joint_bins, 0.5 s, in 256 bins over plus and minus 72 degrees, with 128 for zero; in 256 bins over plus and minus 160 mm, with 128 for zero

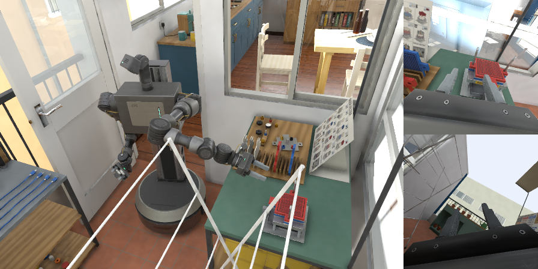R joints -33 -4 0 108 -21 47 116, 344 -174 712, 81 19 56, -31 -67 68, 50. L joints 102 -18 108 111 3 -13 80, 508 659 948, 22 93 -30, 97 -23 0, 58. Torso joints 552. Base. Camera 1454 572 1862, -79 -16 -59, -15 99 -6

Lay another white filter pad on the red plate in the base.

128 128 128 128 128 128 128 116 166 138 126 149 164 136 76 134 127 128 128 128
